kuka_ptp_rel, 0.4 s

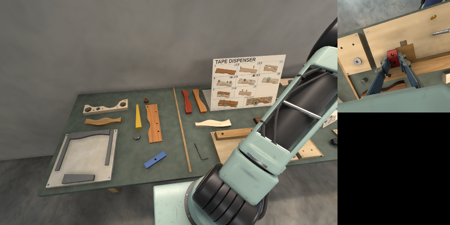R joints 51 44 -8 95 -2 47 -55, 280 -439 47, -15 1 -99, 0 100 1, 29. Torso joints 430. Base. Camera -5 127 680, 62 -7 -78, -11 -99 0

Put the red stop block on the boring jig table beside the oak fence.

PTP_REL {A1 0.01, A2 -0.19, A3 -0.01, A4 0.00, A5 -0.02, A6 0.14, A7 -0.02}
GRIP(42.9)
